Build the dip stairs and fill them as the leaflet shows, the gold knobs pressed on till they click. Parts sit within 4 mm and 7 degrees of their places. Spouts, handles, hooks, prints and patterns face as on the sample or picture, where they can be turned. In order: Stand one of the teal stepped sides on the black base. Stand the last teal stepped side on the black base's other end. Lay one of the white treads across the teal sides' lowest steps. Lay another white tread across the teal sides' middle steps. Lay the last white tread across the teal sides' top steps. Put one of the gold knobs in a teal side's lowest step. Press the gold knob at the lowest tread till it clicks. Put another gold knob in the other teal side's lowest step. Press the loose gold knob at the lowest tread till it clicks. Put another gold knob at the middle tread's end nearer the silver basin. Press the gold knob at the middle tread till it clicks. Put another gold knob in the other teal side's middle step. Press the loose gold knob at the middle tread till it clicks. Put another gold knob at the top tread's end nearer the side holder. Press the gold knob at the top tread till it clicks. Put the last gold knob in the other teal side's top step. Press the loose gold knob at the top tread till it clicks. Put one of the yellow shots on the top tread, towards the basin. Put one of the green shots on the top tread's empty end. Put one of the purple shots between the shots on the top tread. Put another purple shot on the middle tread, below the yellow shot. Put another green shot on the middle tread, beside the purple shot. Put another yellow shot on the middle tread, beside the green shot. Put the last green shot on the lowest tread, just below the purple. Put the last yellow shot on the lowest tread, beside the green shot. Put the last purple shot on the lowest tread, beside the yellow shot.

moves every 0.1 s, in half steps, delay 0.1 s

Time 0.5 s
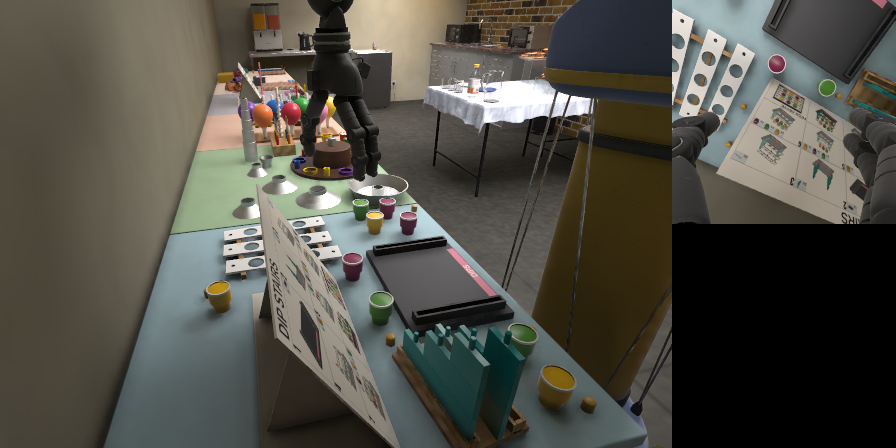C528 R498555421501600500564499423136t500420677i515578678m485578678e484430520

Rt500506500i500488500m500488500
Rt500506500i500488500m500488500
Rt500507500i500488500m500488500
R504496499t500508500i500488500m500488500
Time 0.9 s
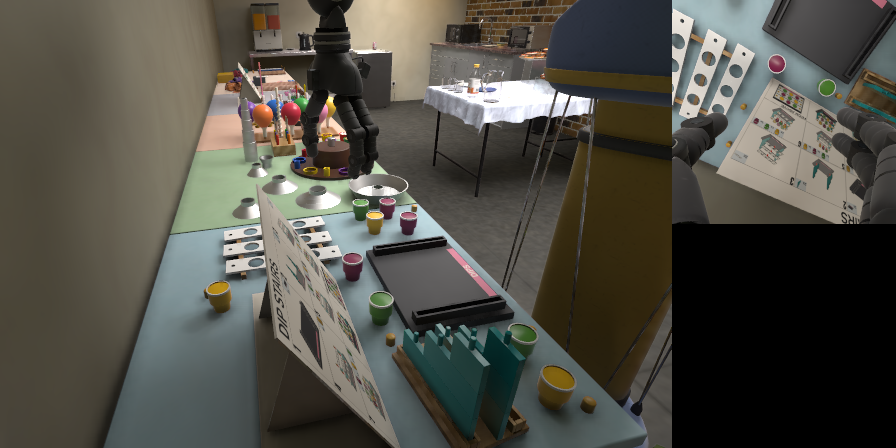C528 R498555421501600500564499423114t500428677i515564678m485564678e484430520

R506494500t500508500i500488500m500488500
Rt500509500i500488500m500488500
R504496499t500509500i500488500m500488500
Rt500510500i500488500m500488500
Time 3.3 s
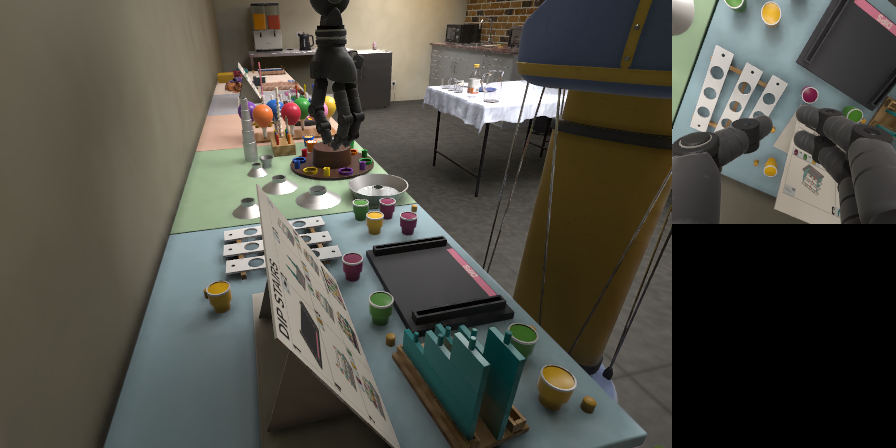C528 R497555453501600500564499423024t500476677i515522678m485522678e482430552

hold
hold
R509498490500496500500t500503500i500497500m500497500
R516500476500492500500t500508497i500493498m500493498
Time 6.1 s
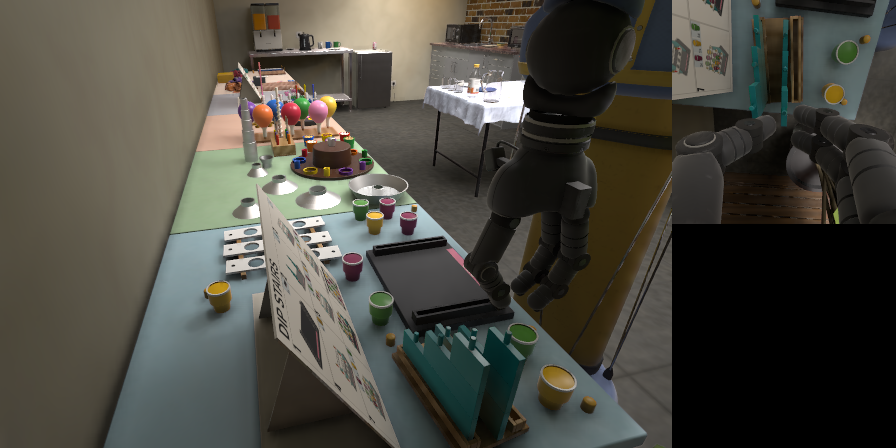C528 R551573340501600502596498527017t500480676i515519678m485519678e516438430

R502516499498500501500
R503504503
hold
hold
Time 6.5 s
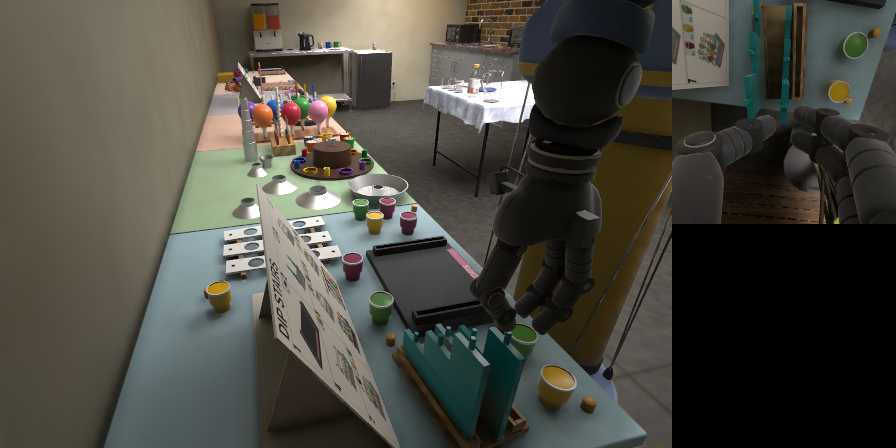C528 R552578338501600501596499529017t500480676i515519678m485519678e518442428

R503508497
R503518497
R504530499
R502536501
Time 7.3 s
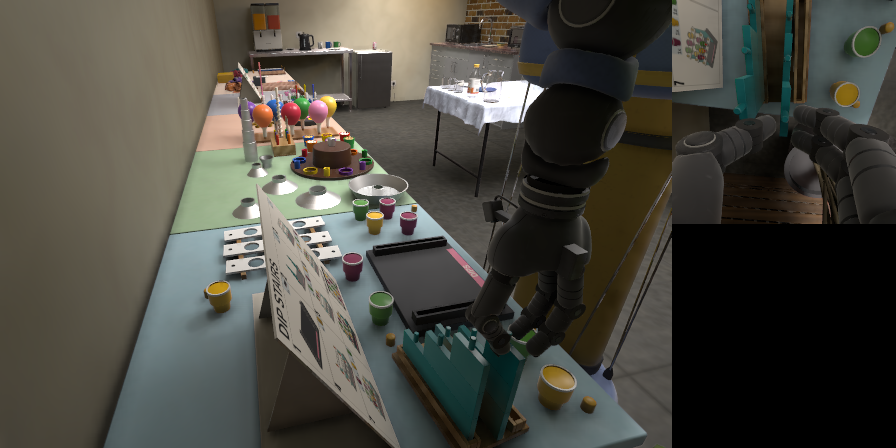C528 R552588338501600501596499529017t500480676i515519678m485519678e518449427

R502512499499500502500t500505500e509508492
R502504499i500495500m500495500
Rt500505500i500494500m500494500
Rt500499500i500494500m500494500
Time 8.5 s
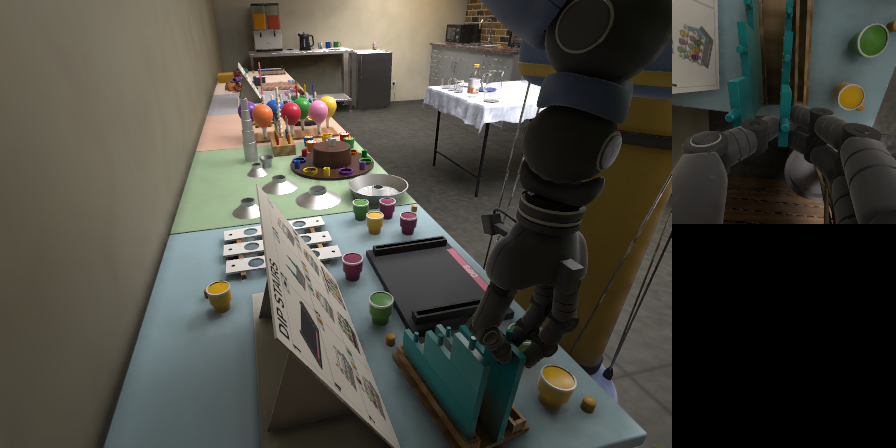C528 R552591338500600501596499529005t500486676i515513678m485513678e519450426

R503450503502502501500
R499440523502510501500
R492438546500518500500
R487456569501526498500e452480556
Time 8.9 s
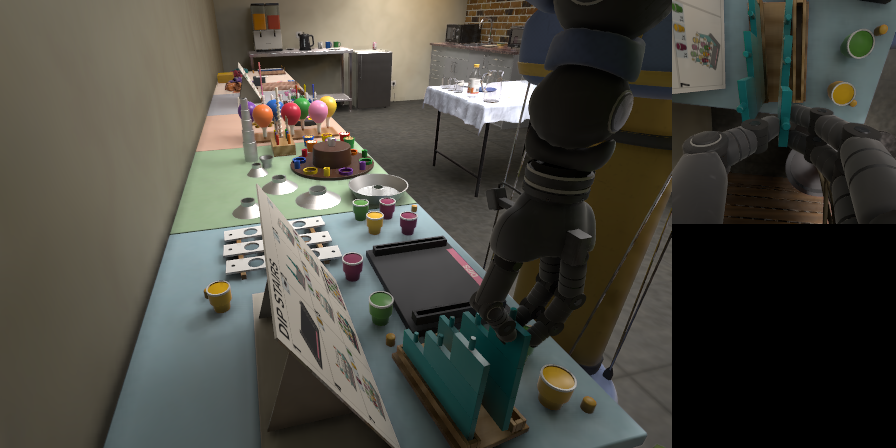C528 R552580341500600500597500524005t500486676i515513678m485513677e514442432

R485480585501532498500e447492565
R484492589501536498500e445502571
R483494591502538499500i500488495
R484492589502536499500
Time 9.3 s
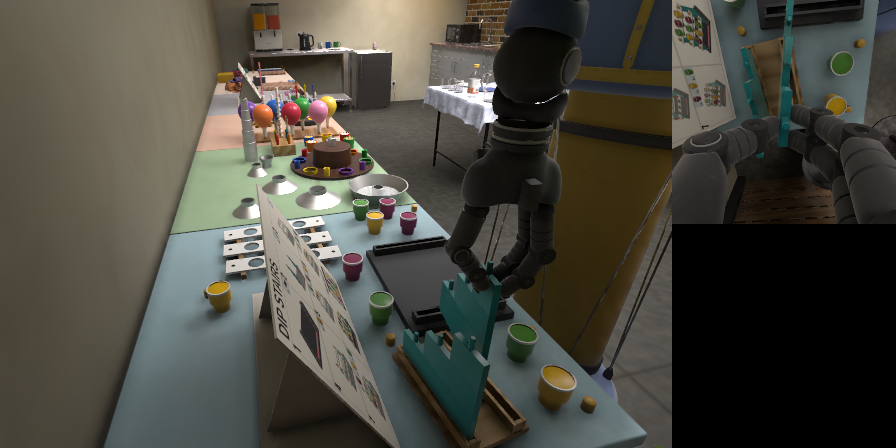C528 R548576356501600499600499504005t500486676i515513678m485513677e505441443

R485492590502536499500
R485492590502536499500e456506577
R485492590502536499500e460504576
R484492589502536499500e462506578
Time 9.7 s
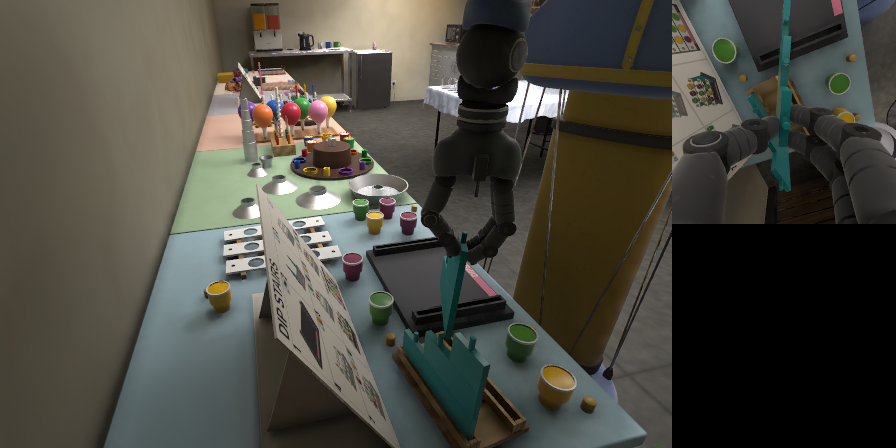C528 R545575375502600499597498477005t500486676i515513678m485513677e495442460

R484492587501536498500e462504585
R484494589501536498500
R485494592502536499500
R485492592502536499500
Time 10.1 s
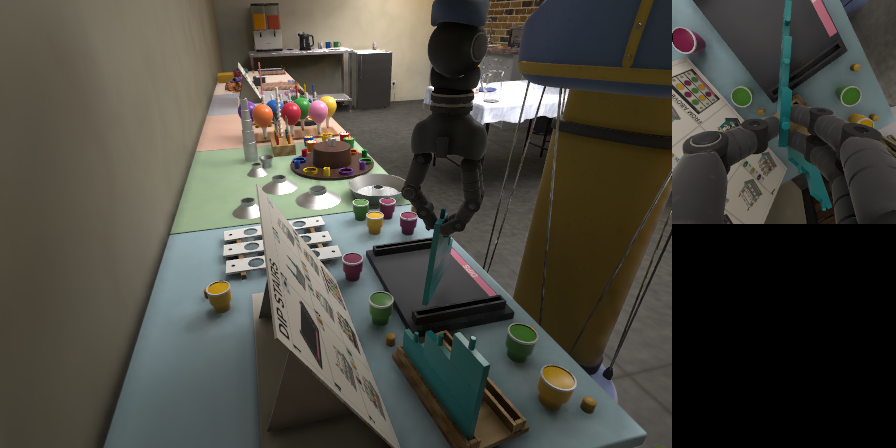C528 R541574394502600498588497452005t500486676i515513678m485513677e487443478

R485492590502536499500e475504591
R485494592502538499500e479504592
R485492590503536497500e482506595
R484490589503536497500e485504598
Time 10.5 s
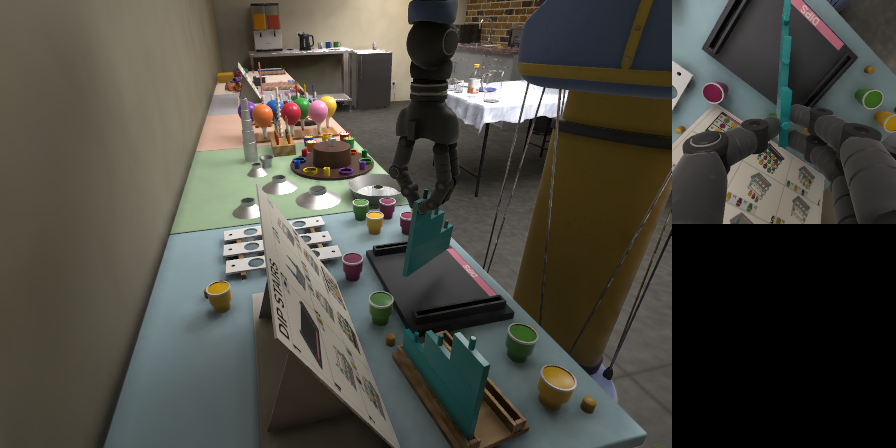C528 R537574413502600498572497430005t500486676i515513678m485513677e481444497

R484492589502536499500e485502604
R484492589501536498500e490500608
R485492590501536498500
R485494592503536497500
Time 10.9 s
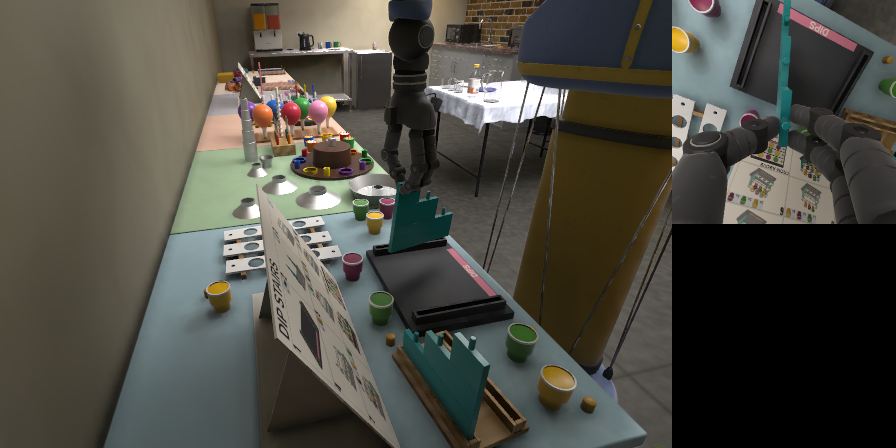C528 R533572432504600497551496414005t500486676i515513678m485513677e478444518

R484498587503534497500
R489518572502530499500
R492540554502524499500e505526560
R498542529
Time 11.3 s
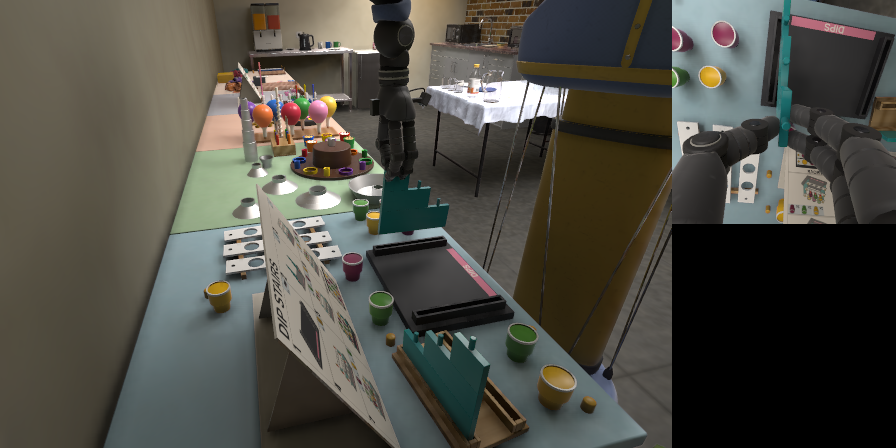C528 R529574450504600497528496404005t500486676i515513678m485513677e479447539

R501532511
R502514499500500500500
R502502499
hold
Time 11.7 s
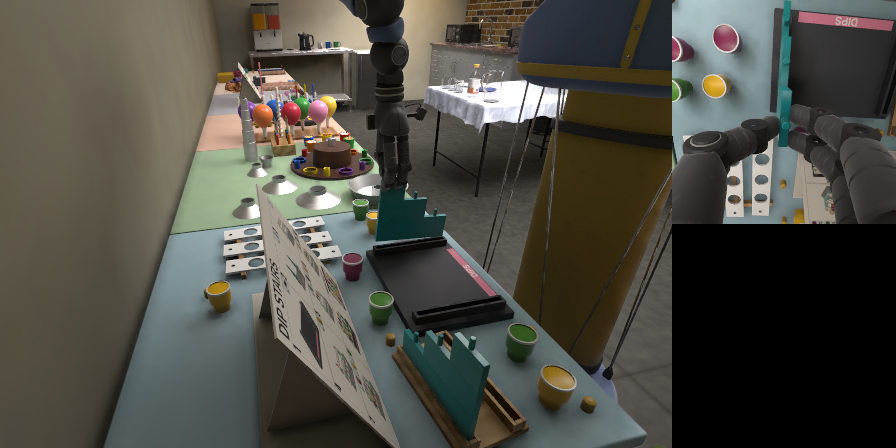C528 R528581454505600498523497403005t500486676i515513678m485513677e479451542

hold
hold
hold
hold
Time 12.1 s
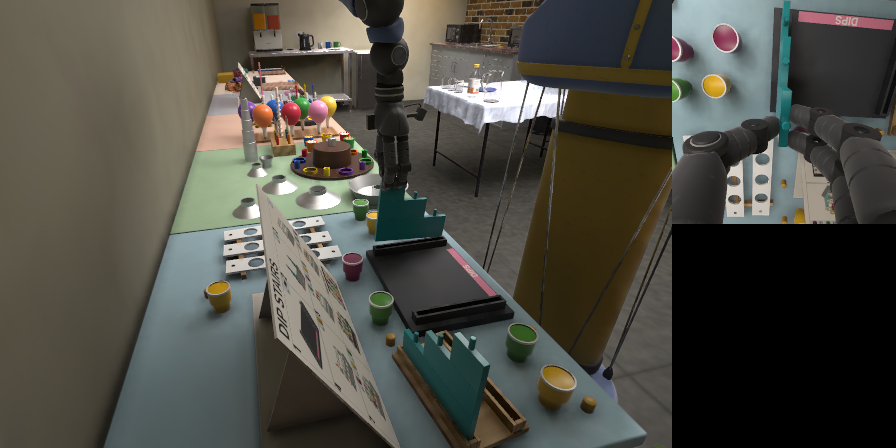C528 R528581454505600498523497403005t500486676i515513678m485513677e479451543

R502498499499500498500
R502498501497500495500
R502500501497500495500
R502500501497500495500
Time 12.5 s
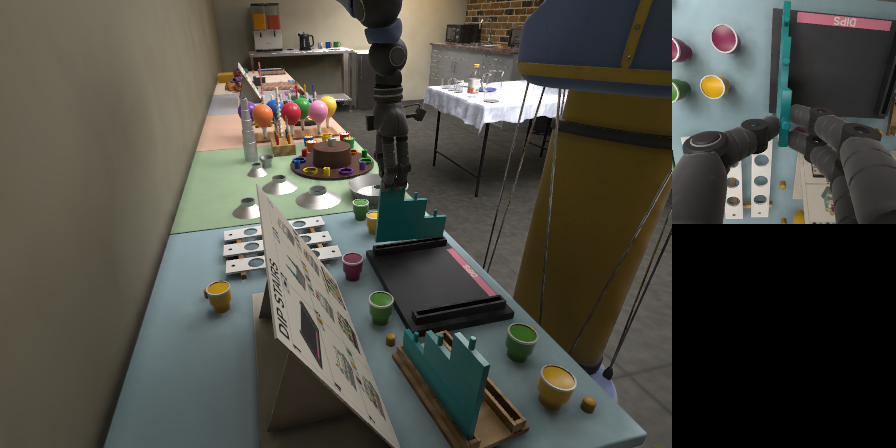C528 R528582454506600497523495403005t500486676i515513678m485513677e479452544

hold
hold
Ri500488494m500491497
hold
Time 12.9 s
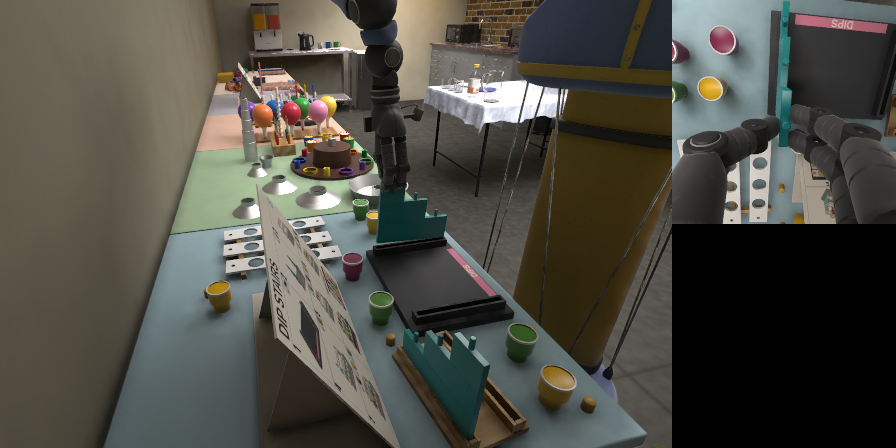C528 R528582454508600495523494403005t500486676i515513678m485513677e480452546

hold
hold
hold
R501502498
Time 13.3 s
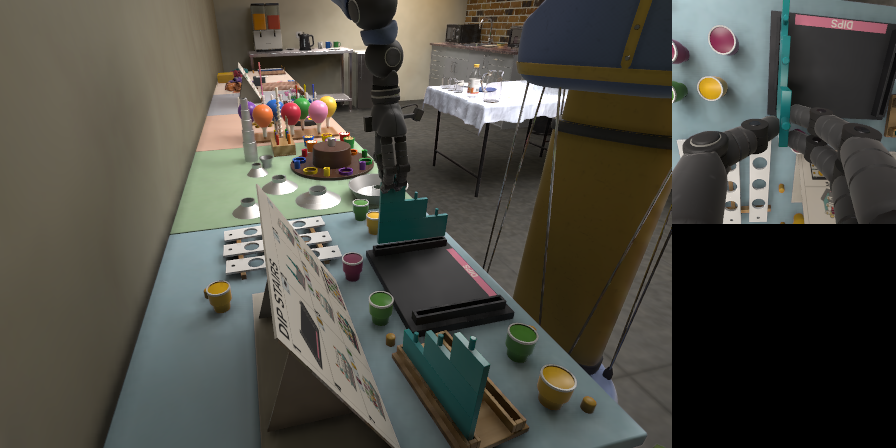C528 R528582454508600495523494403005t500486676i515513678m485513678e480452546

R499506496
R499508496
R501504498
R504504501
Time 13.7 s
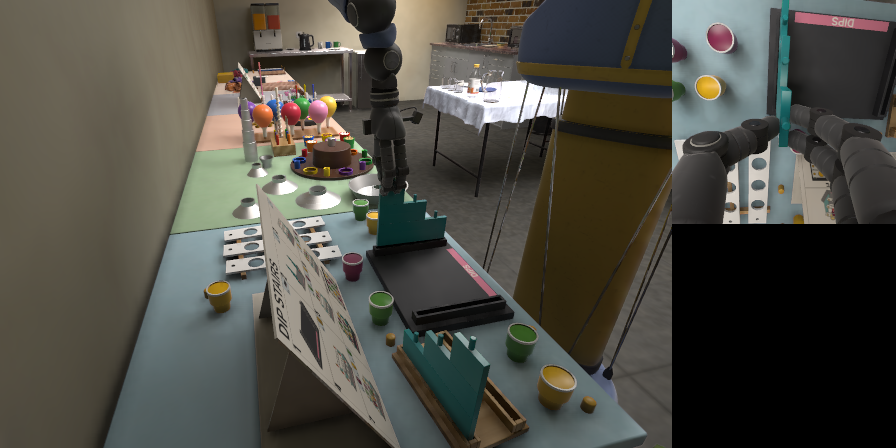C528 R528584454508600495523494403005t500486676i515513678m485513678e479453546

R506504502
R506504502
R504504501
R500508500501500498500
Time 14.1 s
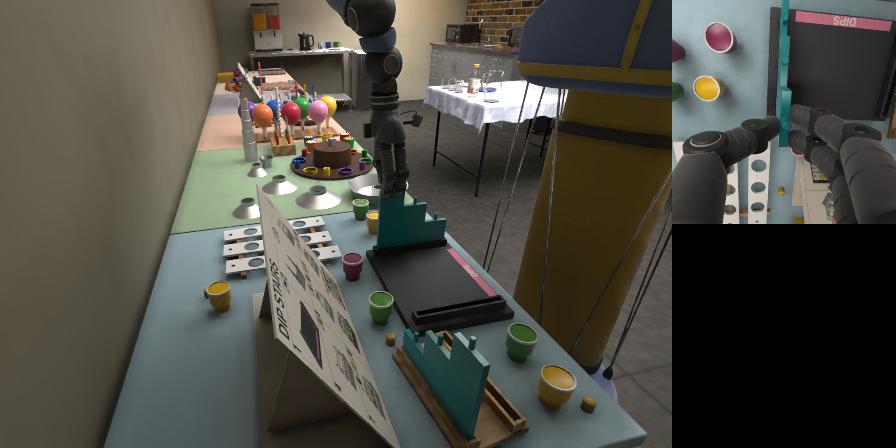C528 R528585454508600495523494403005t500486676i515513678m485513678e479454546

R498512499501500496500
R497516497501500496500
R497514497501500496500e500504500
R501508498
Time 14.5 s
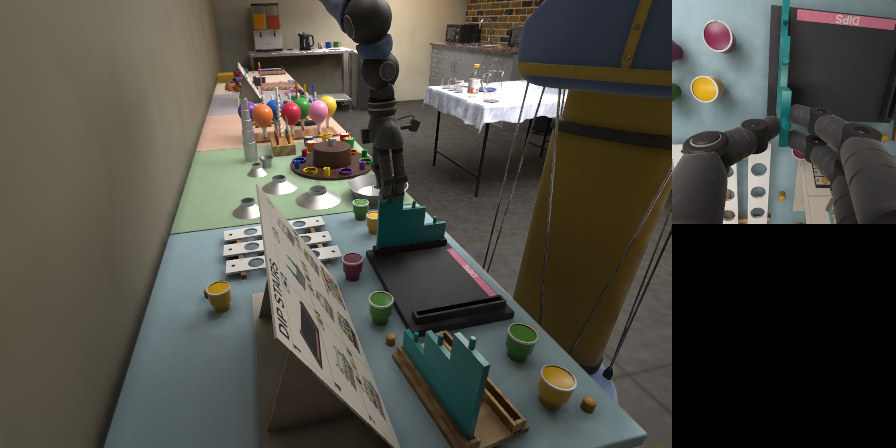C528 R527589454510599496523494403005t500486676i515513678m485513678e479456545

R502500501
hold
hold
Rt500510496i500491496m500493498
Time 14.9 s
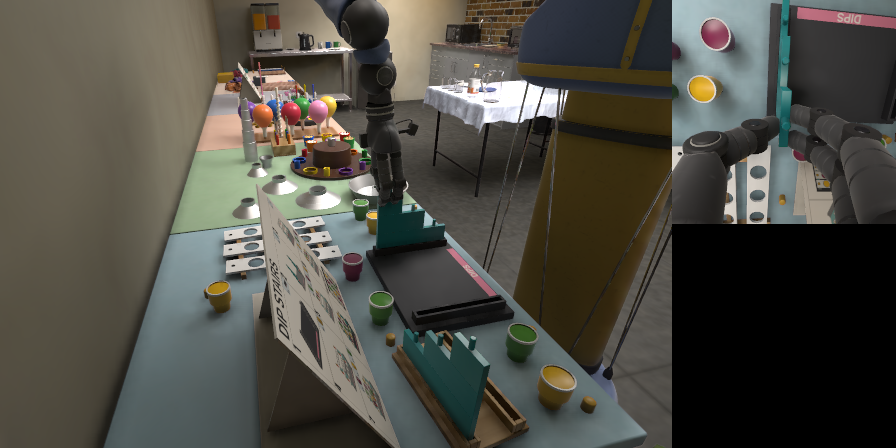C528 R527590454511599496522494403005t500486676i515513678m485513678e479456545

Rt500503499i500497499m500498499
R502494499t500499500i500501500m500501500
Rt500498500i500502500m500502500
Rt500497500i500503500m500503500
Rt500496500i500504500m500504500
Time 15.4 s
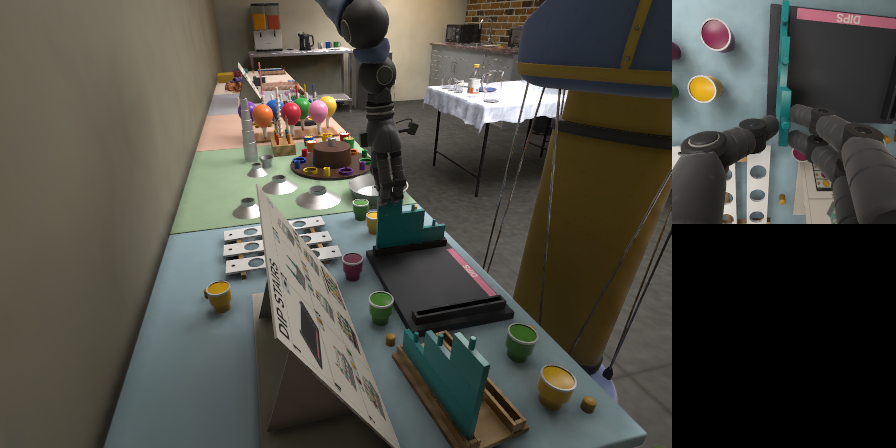C528 R527590454511599496522494403009t500483676i515515678m485515678e479456545

Rt500494500i500506500m500506500
Rt500496500
hold
Rt500499500
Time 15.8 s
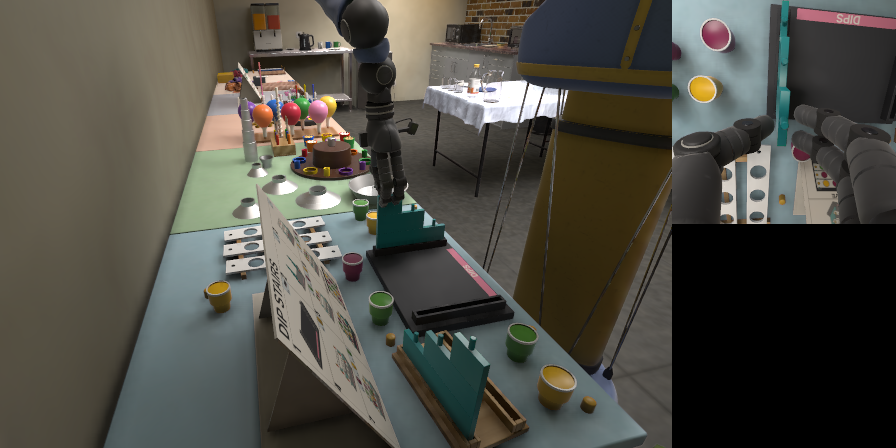C528 R527590454511599496522494403020t500478676i515520678m485520678e479456545

R502484501m500501500
R502468501
R502448499
R506432495500498500500t500499500i500501500m500501500
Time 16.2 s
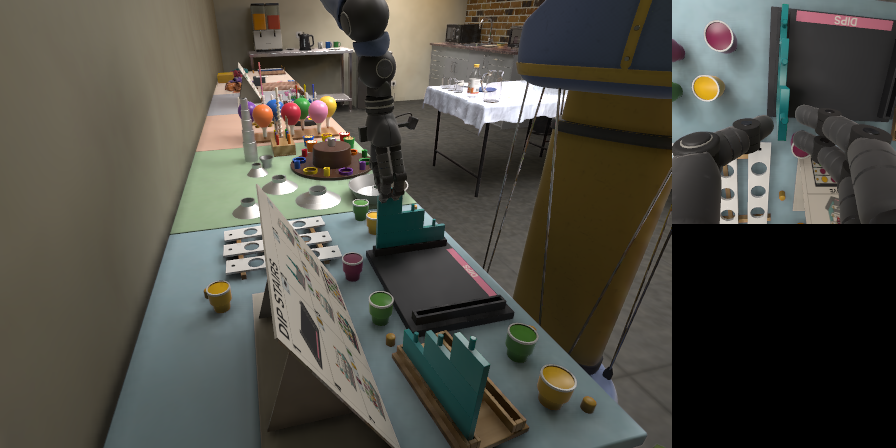C528 R526586454511599496522494403022t500477676i515521678m485521678e479455546

R508416481499492502500e500452500
R507414462499484502500i500501500m500501500e499446470
R509438436499474502500
R510472417499466504500
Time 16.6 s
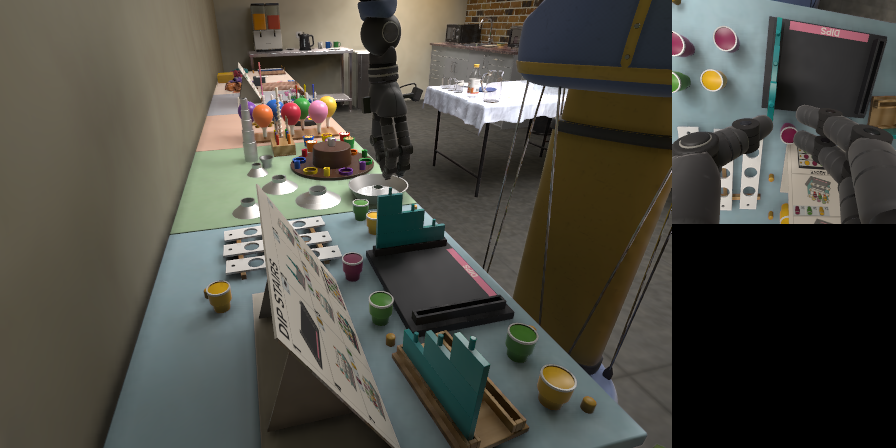C528 R527569449510599496530493405023t500476676i515522678m485522678e479445544

R512496412499462504500
R512500412499462504500e497494407
R513500414497462503500e502494409
R514500412497462503500e504494411
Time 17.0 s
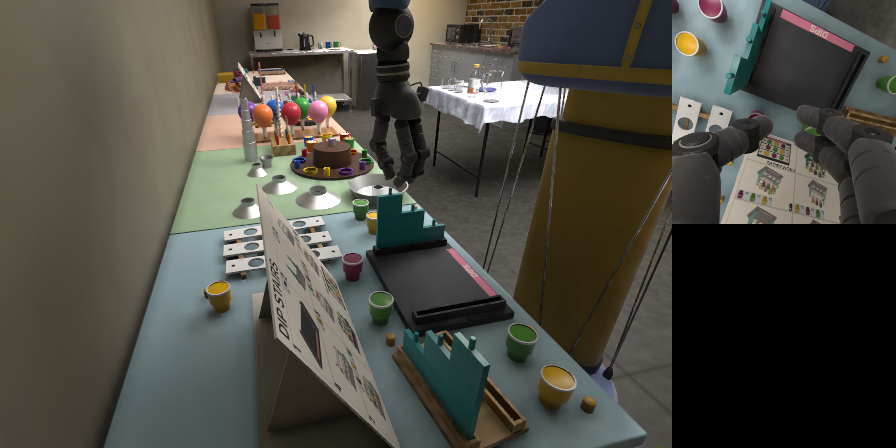C528 R529569430509600498555493417024t500476676i515522678m485522678e478442524

R514500412497462503500e509498409
R514502412497464503500e513498410
R512502412496464505500
R510500413496462505500
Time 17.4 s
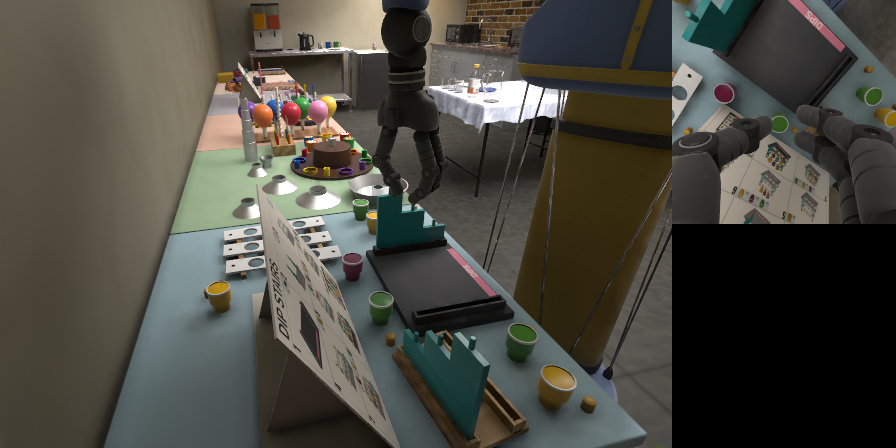C528 R531569412507600498575493435024t500476676i515522678m485522678e480441504

R511502414499462504500
R514502412499462504500
R514502412497464503500e525494418
R511502414497464503500
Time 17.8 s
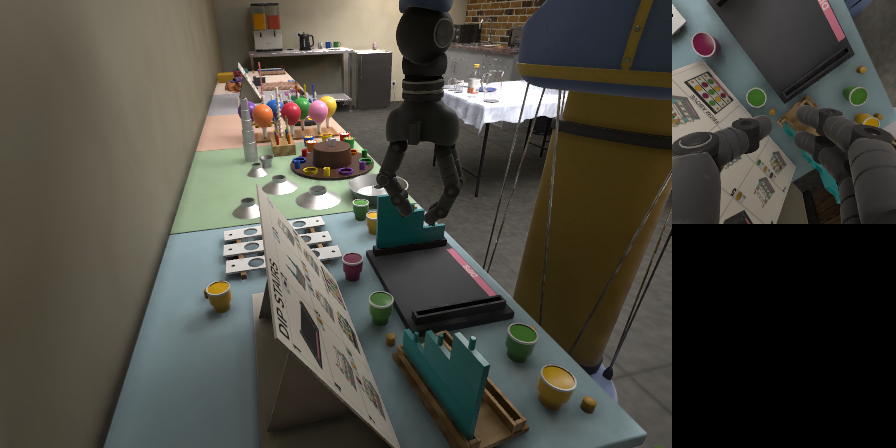C528 R533570393506600499591495458024t500476676i515522678m485522678e485440484

R511500414499462504500
R513502414499462504500
R511500414499462504500
R511502414499464504500e540496422
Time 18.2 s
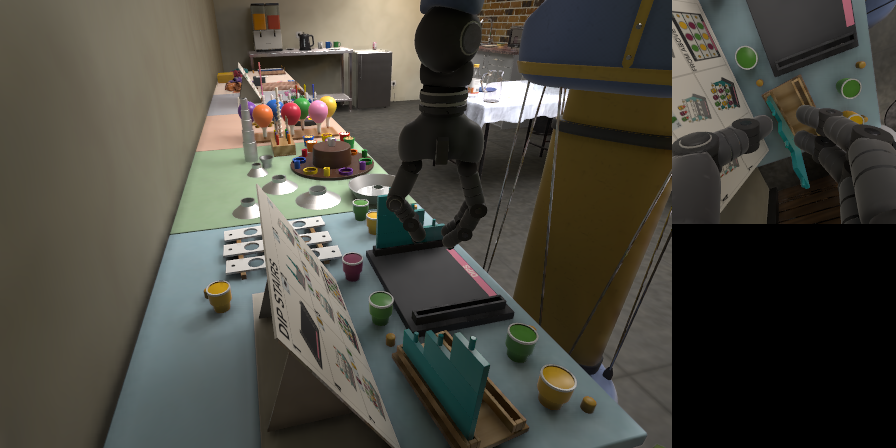C528 R535571375504600500599496485024t500476676i515522678m485522678e492439466

R512502412499464504500e545494422
R513502414499462504500e549494421
R512500412499462504500
R511502414499464504500
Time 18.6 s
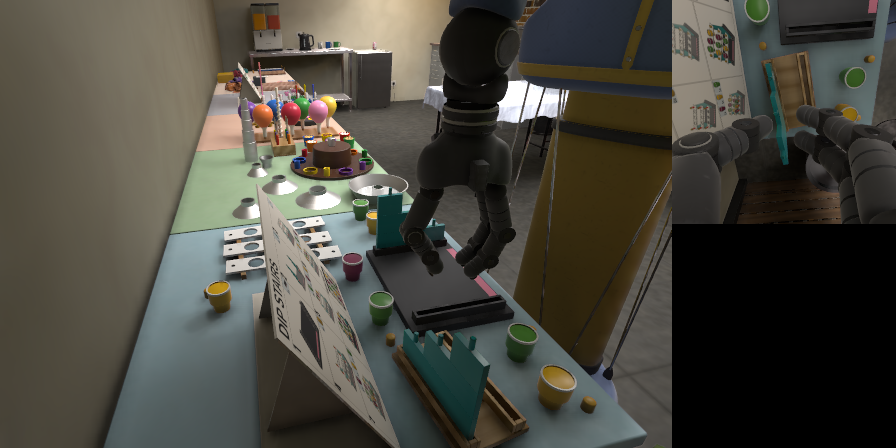C528 R537572356502600501599498513024t500476676i515522678m485522678e501437449

R510522426499468502500
R510540440499472502500
R507542464498484501500
R504532487
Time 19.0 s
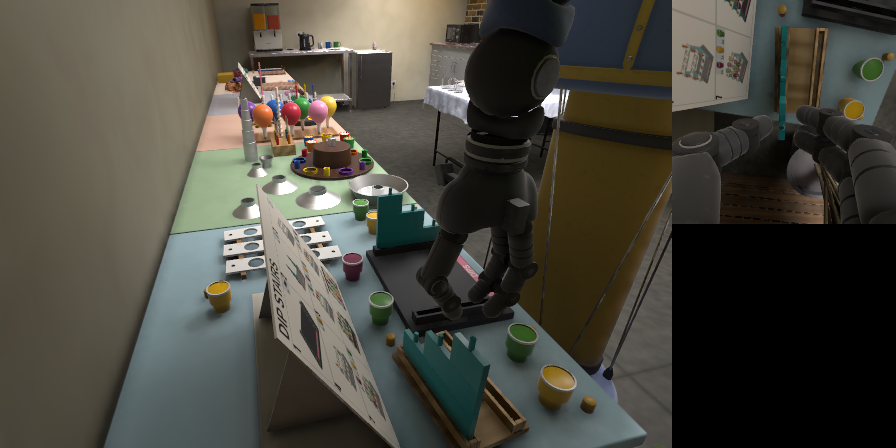C528 R538578342501600502594498534024t500476676i515522678m485522678e512440435

R502518501
hold
hold
hold
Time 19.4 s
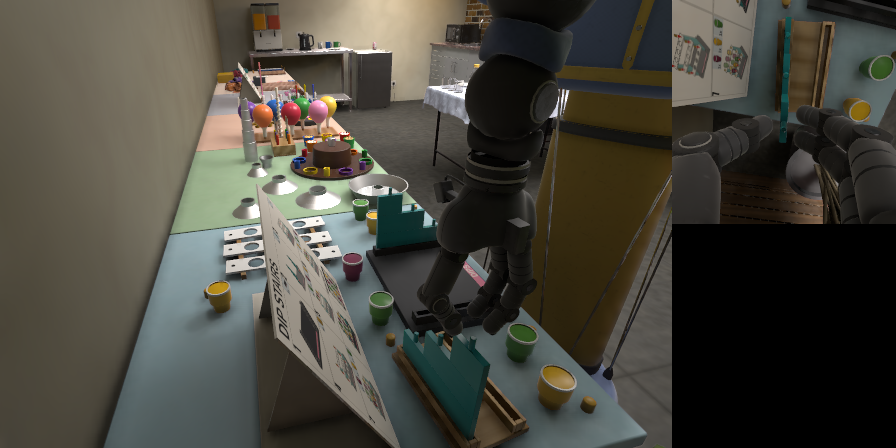C528 R538582341501600500594499535024t500476676i515522678m485522678e513443433

R504508499
R504518501
R502530501
R502536501e510528488
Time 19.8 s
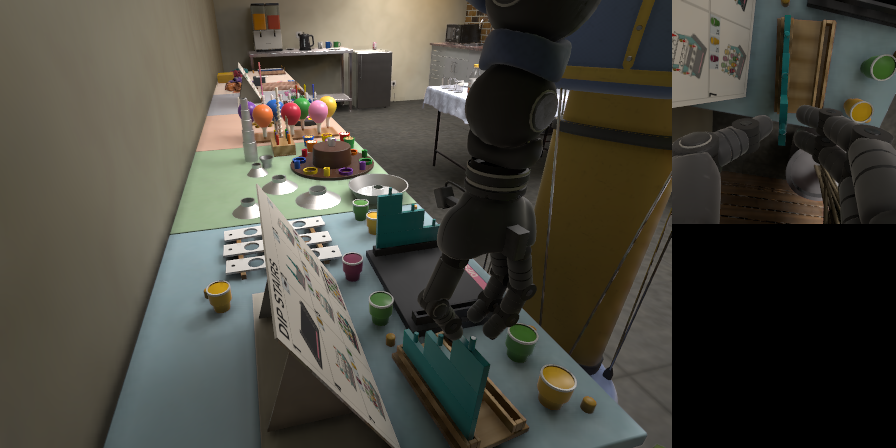C528 R538584341501600500594499534024t500476676i515522678m485522678e513445433

R502538499e510524486
R504536499e510528488
R502528499499500502500
R505528504t500504500i500495500m500496500
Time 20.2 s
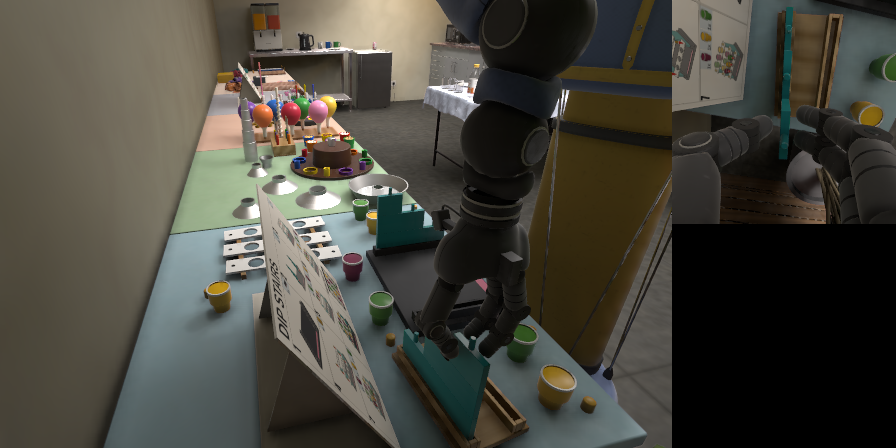C528 R538593341501600501594499534024t500476676i515522678m485522678e514449431

R500508500t500505500m500495500
R502504501i500495500m500495500
R502500501t500505500i500495500m500495500
Rt500505500i500495500m500495500
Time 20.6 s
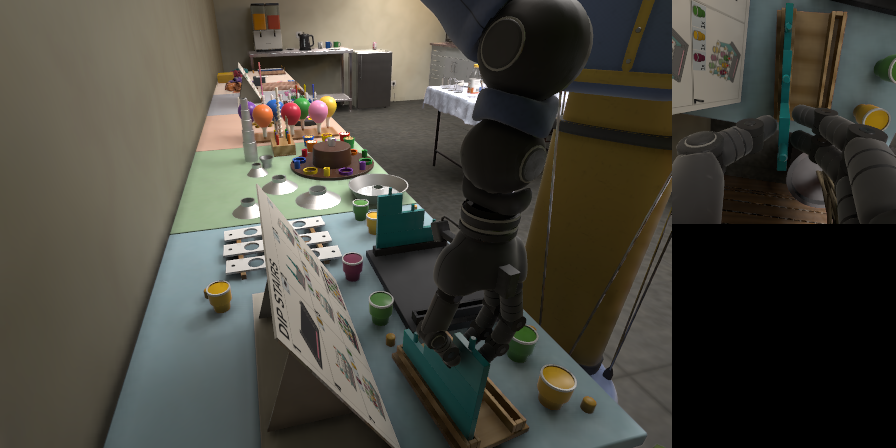C528 R538596341501600500594499534014t500481676i515517678m485518678e515452431

Ri500495500m500495500
Rt500505500i500494500m500495500
Rt500502499i500498499m500498499
Rt500508496i500494497m500495497
Rt500513494i500490495m500491496
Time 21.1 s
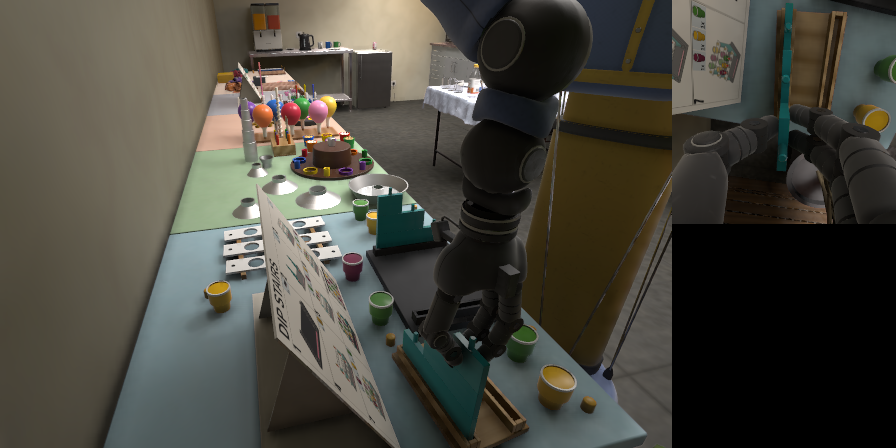C528 R538595341500600500594499534007t500484677i515513679m485514679e514452431

Rt500514493i500489495m500489495
R502490501t500514494m500489496
R502478501
R502464501
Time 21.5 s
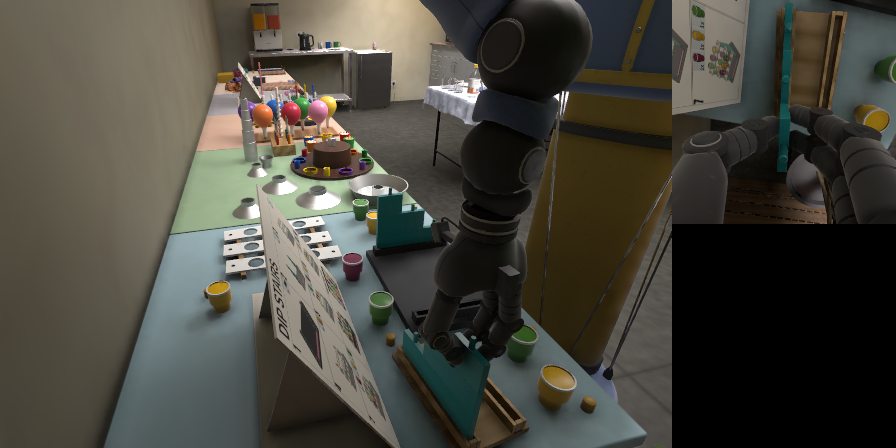C528 R538595341501600500594499534005t500486676i515513678m485513678e514452431

R504452499
R507444506500506500500
R507436517500516500500
R506446529500526500500
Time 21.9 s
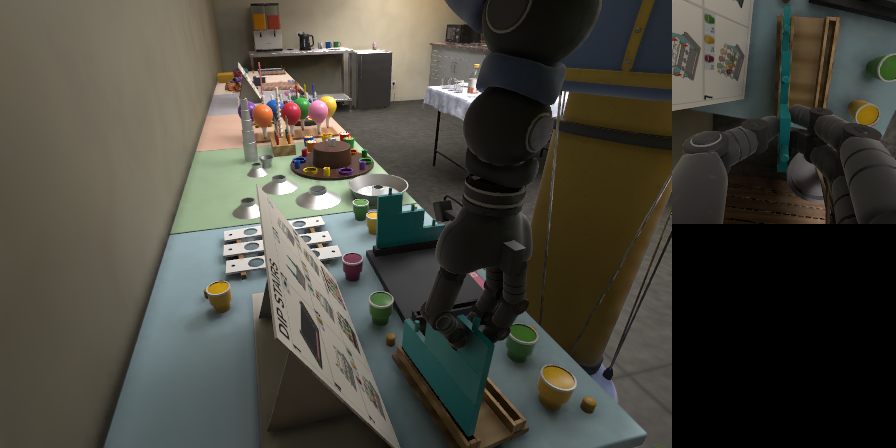C528 R539587341501600500594500533005t500486676i515513678m485513678e513446433

R508468536500532500500e480494525
R509488540502536501500e480504525
R509494540500538500500e476510530
R511494541501538498500
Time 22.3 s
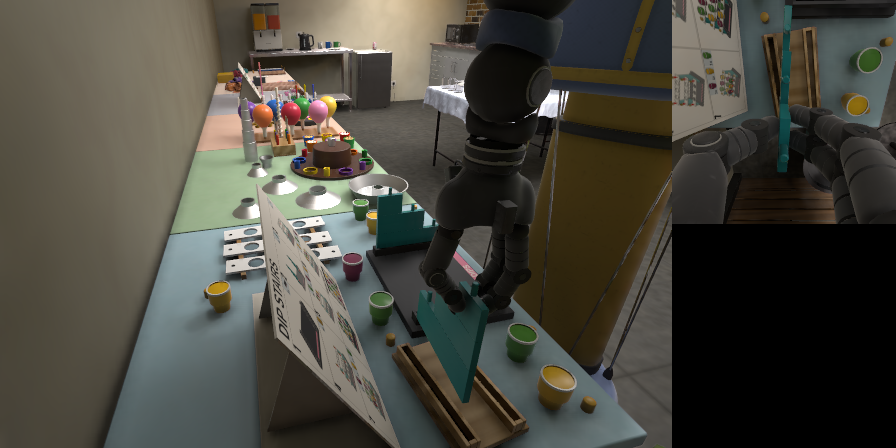C528 R539580349500600499599500511005t500486676i515513678m485513678e507443440

R508492542501538498500
R511492541501536498500
R509494540500536500500
R511494541500538500500
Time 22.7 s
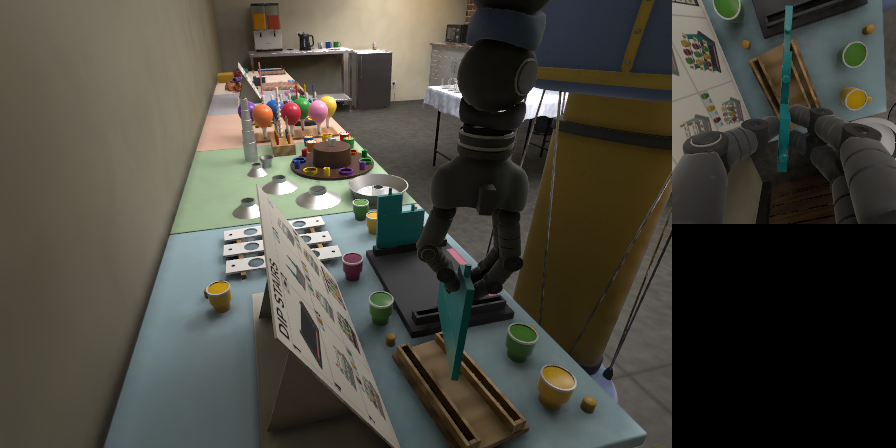C528 R541579357501600499599499484005t500486676i515513678m485513678e502445448

R511492541500538500500
R509492540502538499500e484510526
R509492540501536498500e483510530
R509492540501536498500e482512532
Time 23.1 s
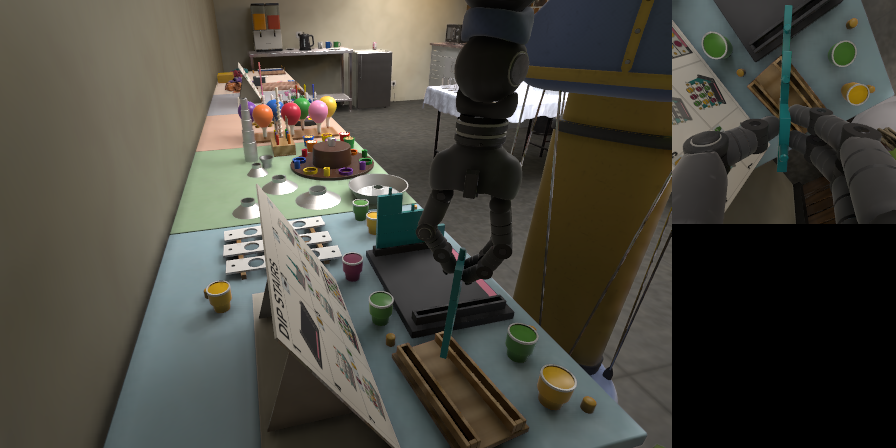C528 R542578366501600498590499457005t500486676i515513678m485513678e497448455

R508494542501538498500e481512534
R509494540500538500500
R511494541500538500500
R511492541501536498500
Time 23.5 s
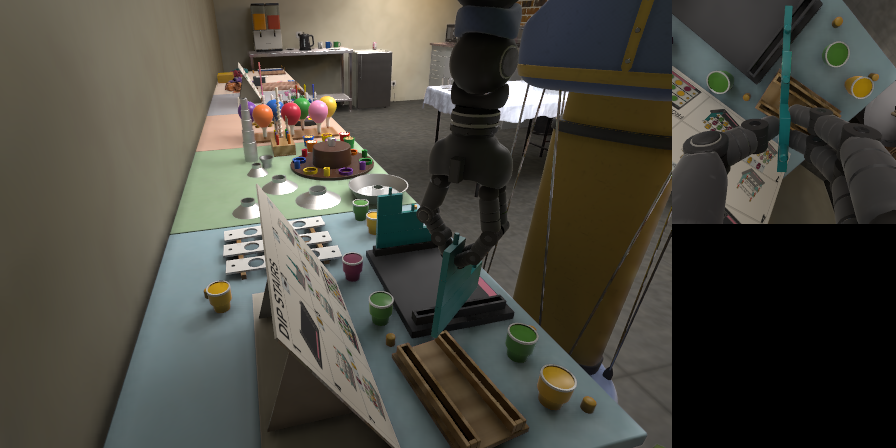C528 R543577375501600498575498434005t500486676i515513678m485513678e493449462

R509492540501538498500
R509492540501538498500
R511492541501538498500
R511492541501536498500e486504533
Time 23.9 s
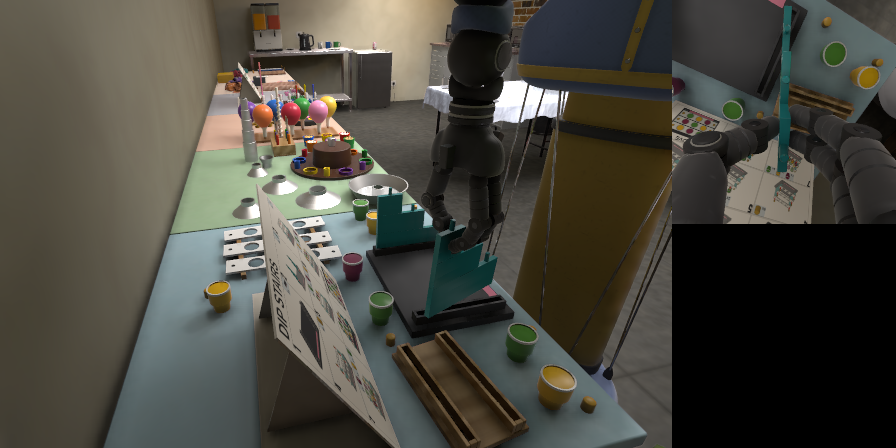C528 R545576383501600497554497416005t500486676i515513678m485513678e490452469

R509492540501536498500
R509506538501534498500
R509532532501530498500
R506544523501520498500
